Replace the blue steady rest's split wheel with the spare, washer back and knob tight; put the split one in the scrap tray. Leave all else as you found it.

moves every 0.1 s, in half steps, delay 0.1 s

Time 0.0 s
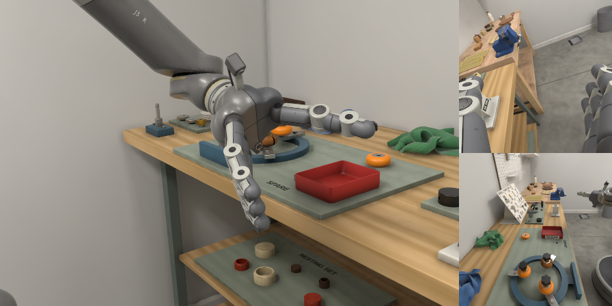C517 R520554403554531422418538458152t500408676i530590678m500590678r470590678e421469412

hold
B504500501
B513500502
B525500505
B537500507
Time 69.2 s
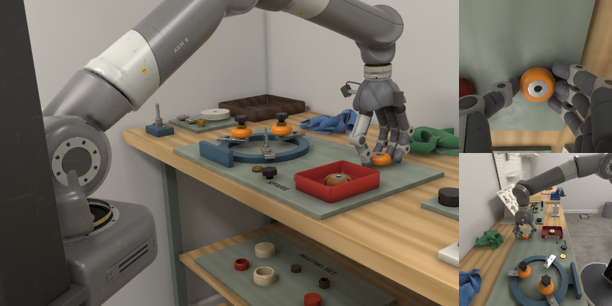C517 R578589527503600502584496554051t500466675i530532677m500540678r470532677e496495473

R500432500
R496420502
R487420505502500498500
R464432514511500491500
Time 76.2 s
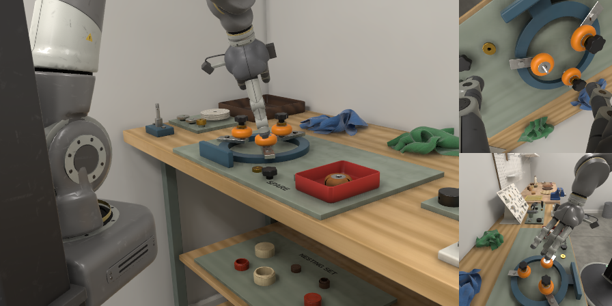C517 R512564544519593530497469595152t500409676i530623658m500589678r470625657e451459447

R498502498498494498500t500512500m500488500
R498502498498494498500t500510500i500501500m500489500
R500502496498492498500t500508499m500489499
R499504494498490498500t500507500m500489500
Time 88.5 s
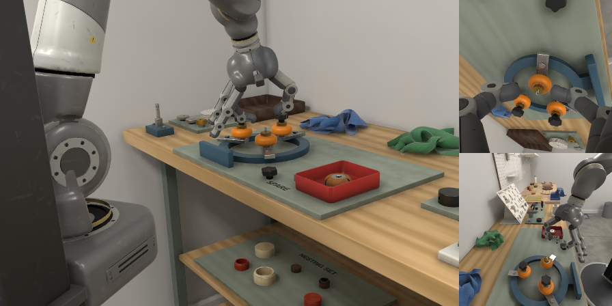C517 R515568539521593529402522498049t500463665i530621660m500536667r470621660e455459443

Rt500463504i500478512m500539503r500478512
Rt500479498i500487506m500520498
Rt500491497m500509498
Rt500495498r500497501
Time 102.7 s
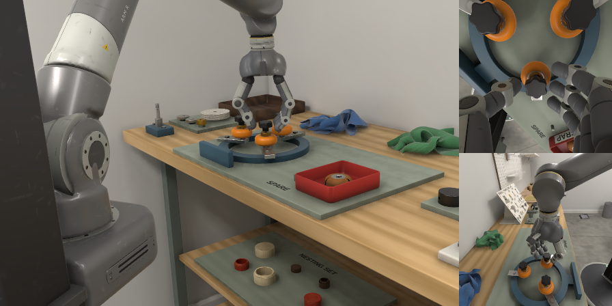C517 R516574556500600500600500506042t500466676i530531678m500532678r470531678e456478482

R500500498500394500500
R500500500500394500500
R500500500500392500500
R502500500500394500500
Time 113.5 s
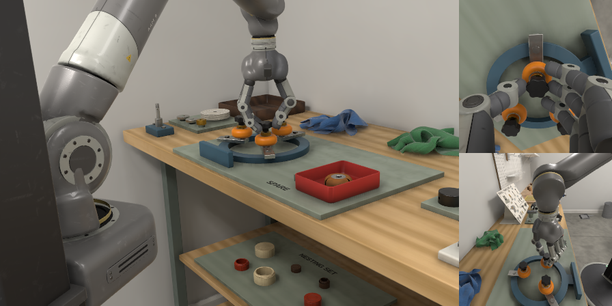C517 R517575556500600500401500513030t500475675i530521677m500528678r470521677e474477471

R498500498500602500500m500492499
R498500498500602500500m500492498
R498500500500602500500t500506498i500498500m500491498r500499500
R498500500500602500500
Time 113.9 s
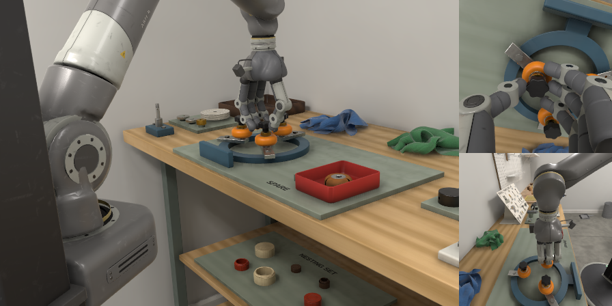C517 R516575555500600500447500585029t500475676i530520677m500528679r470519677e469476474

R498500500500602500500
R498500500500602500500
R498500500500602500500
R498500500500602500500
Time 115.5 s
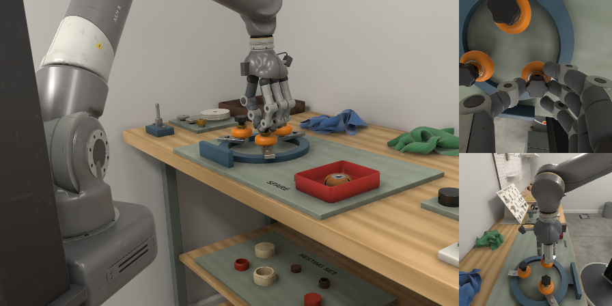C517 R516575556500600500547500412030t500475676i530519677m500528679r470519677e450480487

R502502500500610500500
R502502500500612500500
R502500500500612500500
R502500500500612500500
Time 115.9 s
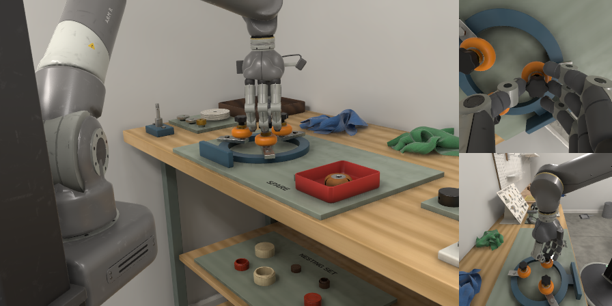C517 R516575556500600500465500406030t500475676i530519677m500528679r470519677e444484492

R502502498500612500500
R500502498500604500500t500503499m500496499
R500502498498592500500t500501500m500499500e468536531
R500500498498568500500t500499500i500502500m500501500r500502500e468540533
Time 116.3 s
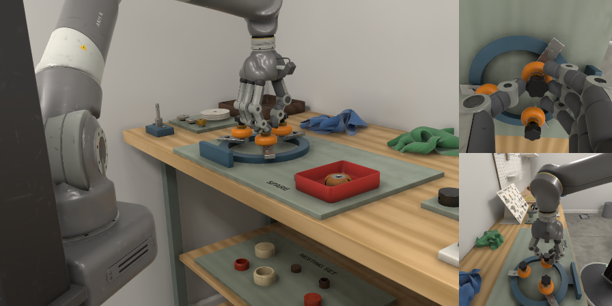C517 R516575556500600500413500451030t500474676i530519677m500528679r470519677e440488496

R500500500500532500500t500497500i500503500m500503500r500503500
Rt500496500i500505500m500504500r500505500
R502500498500500500500t500493499i500509500m500507499r500509500
R500500500500484500500t500494500i500509501m500503500r500508501
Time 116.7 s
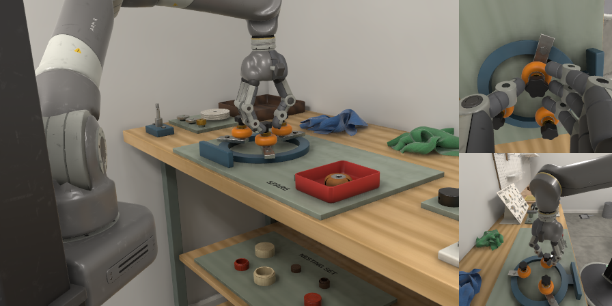C517 R516575556500600500404500472038t500470676i530524677m500532679r470525677e436493500

R496500500500452500500m500500499r500506501
R496500498500424500500r500504501
R498500500500404500500
R500500500500392500500i500501500m500499500
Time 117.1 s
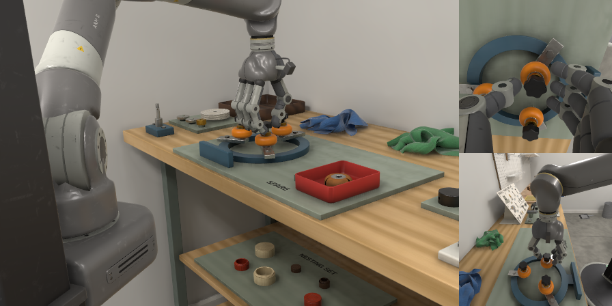C517 R516575556500600500424500435043t500466676i530531678m500533678r470531678e438490498

R500498500500388500500
R500498500500388500500
R500500500500388500500
R500500500500390500500
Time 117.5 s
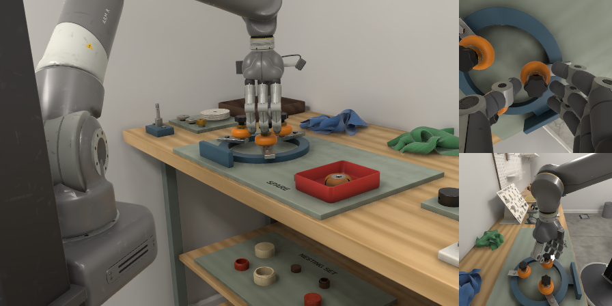C517 R516575556500600500509500400042t500466676i530531678m500532678r470531678e446483490

R500498500500388500500
R500500500500390500500
R500500500500392500500
R498500498500394502500
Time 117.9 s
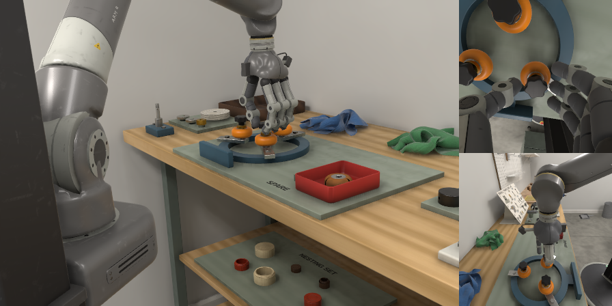C517 R516575556500600500574499433042t500466676i530531678m500532678r470531678e450480487

R500498498500394502500
R500500500502394500500
R500500500502394500500
R500500498500394500500
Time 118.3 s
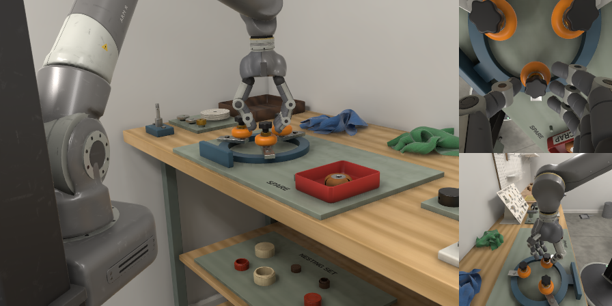C517 R516575556500600500600500508042t500466676i530531678m500532678r470531678e455478482

R502500498498394500500
R500500500500394500500
R500500500500394500500
R500500500500394500500
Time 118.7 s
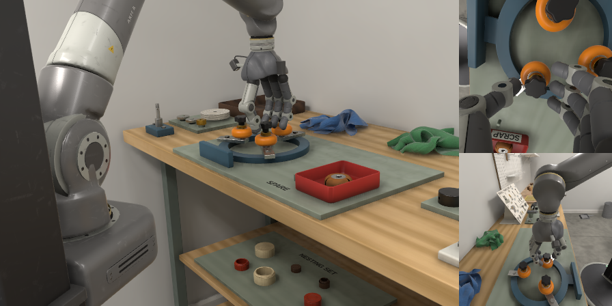C517 R516575556500600500563500578042t500466676i530531678m500532678r470531678e460477479

R500500500500394500500
R500500500500394500500
R500500498500394500500
R500500500498394500500
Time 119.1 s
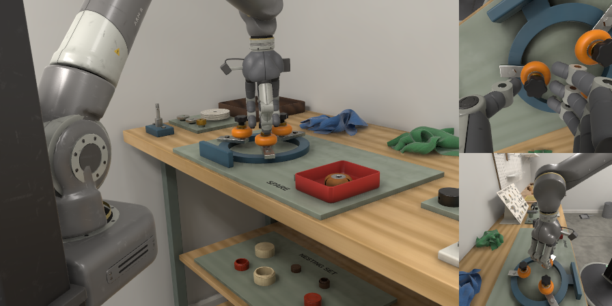C517 R516575556500600500487500599042t500466676i530531678m500532678r470531678e465476476

R500500500498394500500
R500500500500394500500
R502500500500396500500
R502500500500398500500
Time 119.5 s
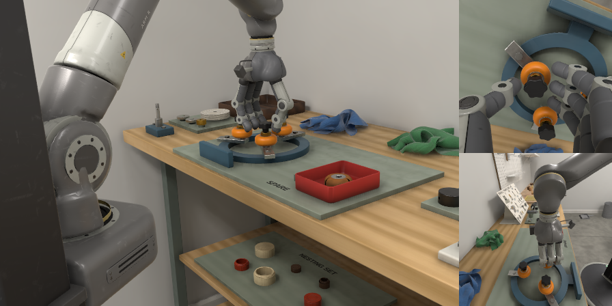C517 R516575556500600500414500551042t500466676i530531678m500532678r470531678e471477473

R500500500500398500500
R500498500500398500500
R500500500500402500500
R500500502500410500500
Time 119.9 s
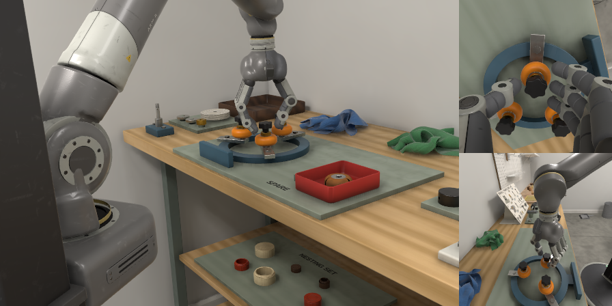C517 R516575556500600500403500477042t500466676i530531678m500532678r470531678e475477470

R500500502500426500500t500505500i500495500m500495500r500495500
R502500502500458500500
R502500500500484500500t500506500i500495500m500495500r500495500
Rt500506500i500495500m500495500r500495500
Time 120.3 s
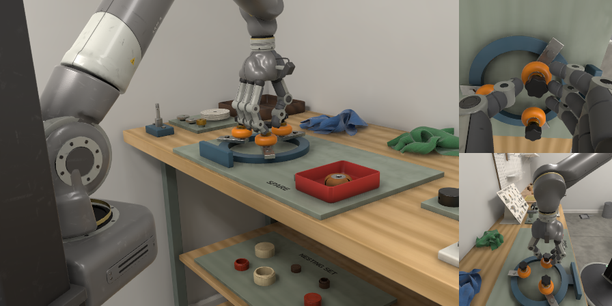C517 R516575556500600500417500444035t500470676i530527678m500528678r470528678e477478470

R500500500t500501500i500499500m500499500r500499500
Rt500502498i500499499m500499499r500499499
Rt500505498i500499499m500497499r500498499
R502500500500510500500t500510496i500496498m500494498r500495498
R502500500500540500500t500518493i500491497m500489497r500491497
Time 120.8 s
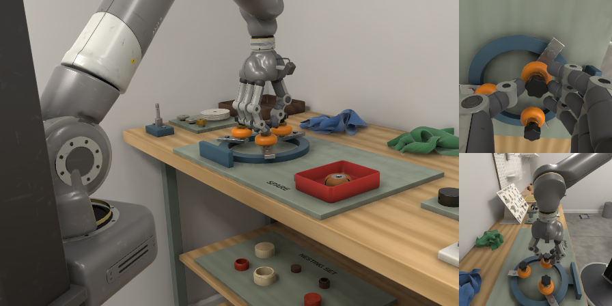C517 R516575556500600500417500444031t500474675i530524677m500528678r470525678e477478470

R500500498500572500500t500524490i500488496m500484495r500488496
R498498498500592500500r500491497
R496498498500600500500t500523490i500493498m500480494r500493498
R496498498500604500500m500479494
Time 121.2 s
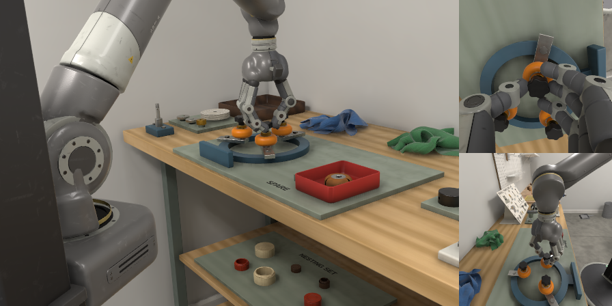C517 R517575556500600500400500497027t500479674i530513673m500529678r470513674e474478472

R494498497500604500500t500522491i500497500m500478494r500497500
R494498499500604500500m500477494
R494498499500604500500i500498500r500498500
R494498501500606500500t500522491i500498500m500476493
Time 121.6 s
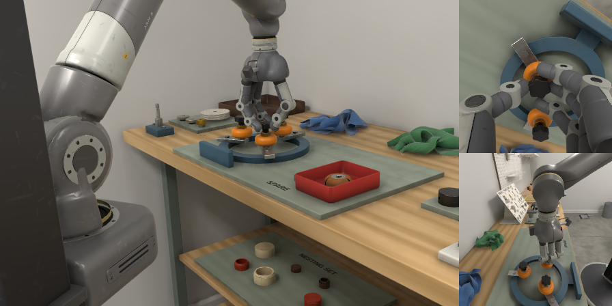C517 R517575555499600500428500569027t500480674i530510673m500530678r470509673e470477473

R494498503500604498500
R494500503498604498500t500521491
R495500506500604500500t500520492i500501501m500477494r500501501
R497500506500606500500t500518493i500502501m500478494r500502501
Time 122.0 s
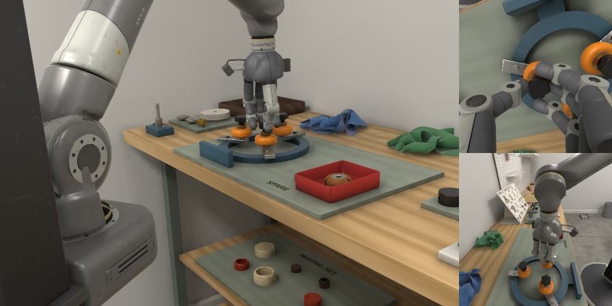C517 R516575555500600500499500600027t500479675i530508673m500529679r470508673e465476475

R497500506500606500500t500517493m500479494
R499500506500604500500t500516493i500502501m500480494r500502501
R500500504500604500500t500516494i500502501r500502501
R500500504500606500500t500515494i500502501m500481495
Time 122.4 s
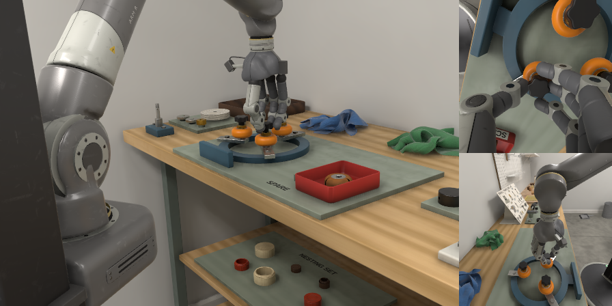C517 R515575555500600500563500577027t500479675i530510674m500529679r470510674e461476478

R502500504500604500500
R502500504500604500500
R504500504500606500500
R504500502500608500500
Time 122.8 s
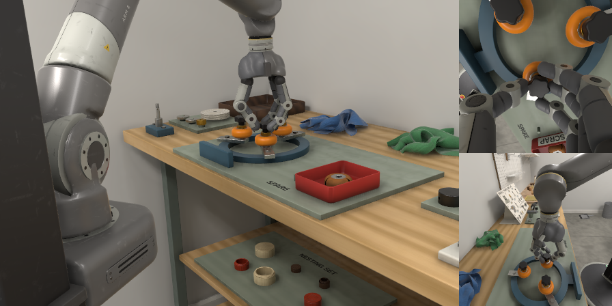C517 R515575556500600500600500499027t500479675i530511675m500529679r470511675e456478482

R504500502500610500500
R504500500500610500500t500514494i500501500r500501500
R504500498500610500500t500514495
R504500498500610500500
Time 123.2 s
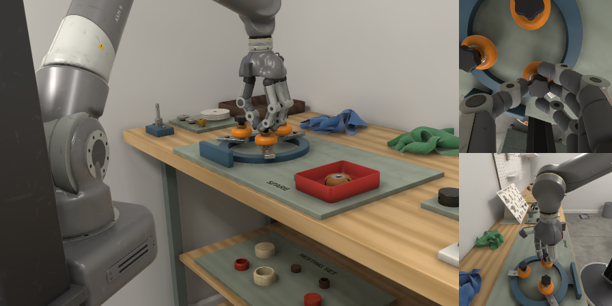C517 R515575557500600500567500425027t500478675i530512675m500529679r470512675e450480486

R504500498500606500500t500515494
R504500496500594500500
R502500496500578500500
R502500496500558500500
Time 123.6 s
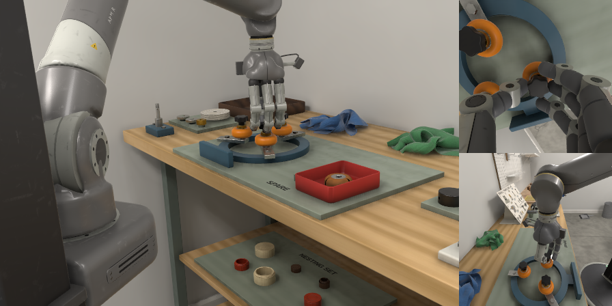C517 R516575557500600500498500400027t500478675i530512675m500528679r470512675e446483490

R500500496500548500500
R500500496500550500500
R500500496500556500500
R500500496500558500500
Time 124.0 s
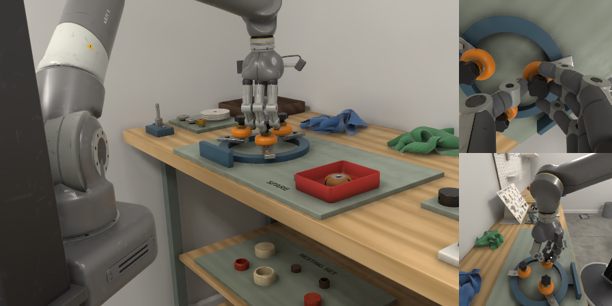C517 R516575557500600500459500409027t500478675i530512675m500528679r470512675e443485493

R500500496500558502500
R500500496500558502500
R501502494500556500500
R503500492500550498500
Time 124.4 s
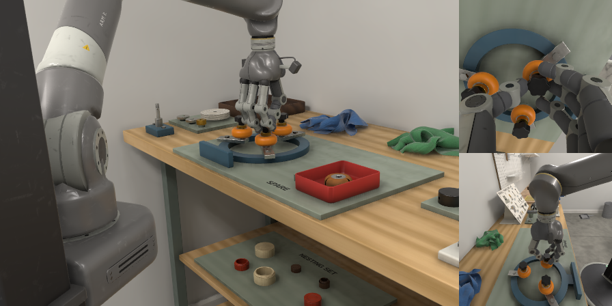C517 R516575557500600500428500430027t500478675i530512675m500528679r470512675e441487495

R503500490500538500500
R503500490500520500500
hold
hold
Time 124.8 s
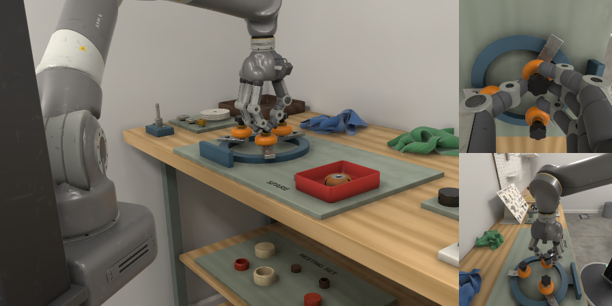C517 R516575557500600500413500451027t500478675i530512675m500528679r470512675e439489497

Rt500509497m500489497
R501500494498500500500t500502500m500498500
Rt500499500i500501500m500501500r500501500
R501502494500500500500t500498500i500503500m500503500r500503500
Rt500497499i500504500m500504499r500504500
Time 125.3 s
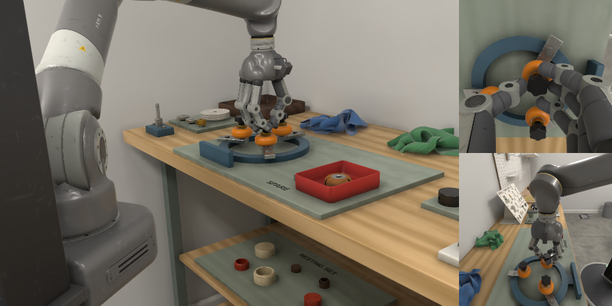C517 R516575557500600500413500451030t500476676i530513675m500529679r470512675e439489497

R500498496t500494499i500510501m500506499r500510501
R500482500t500484499i500520502m500512499r500520502
R500466500500502500500t500477500i500525503m500518500r500525503
R500450498t500474500i500530502m500523499r500531502
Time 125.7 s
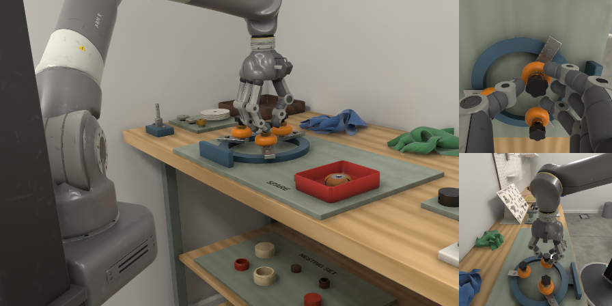C517 R516574556500600500413500451043t500469675i530523676m500536679r470522676e439489496

R498442496502496500500t500480500i500524501m500516499r500524501
R493440491509478495500t500488500m500507499
R488444481515462488500m500501500
R483444474520450482500
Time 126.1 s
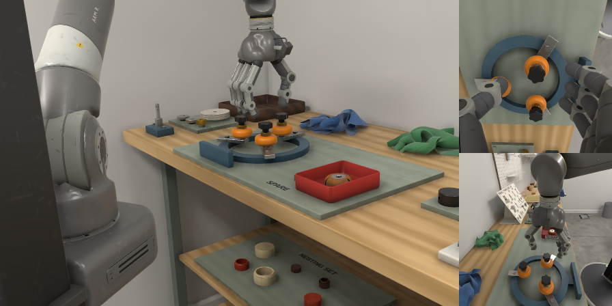C517 R516560555503600505418505443089t500444676i530554678m500556678r470554678e436479487

R483442472521444476500
R485446472519446474500r500501500
R485454474517452476500
R488466481512464481500
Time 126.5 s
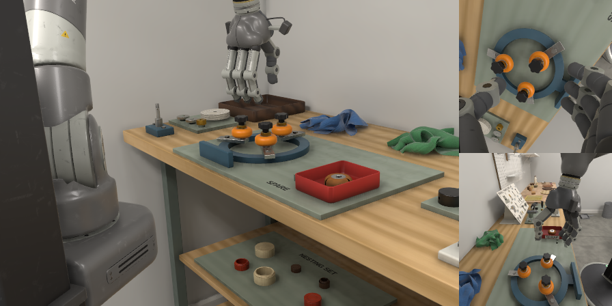C517 R512548550515596524450528418089t500443676i530555678m500556678r470555678e430464464

R493478487506478487500
R496490496503490492500
hold
hold
